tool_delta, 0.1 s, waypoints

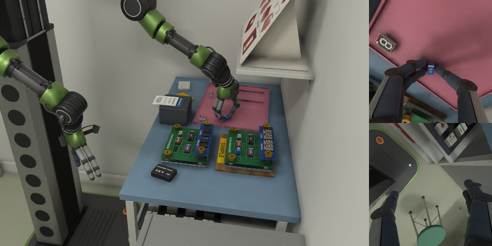R -315 721 917, 23 96 -17, 60 -28 -75, 126, tips 0 -75 146, 12 74 147, -12 74 147. L 174 680 1207, 0 100 0, 89 0 45, 19, tips 0 19 145, 12 -17 147, -12 -17 147. Base. Camera 1503, 1 51 86, 100 -2 0

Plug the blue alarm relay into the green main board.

R500500500i500500500m500500500 L500500500500500500492t500496500i500505500m500505500 B500500500
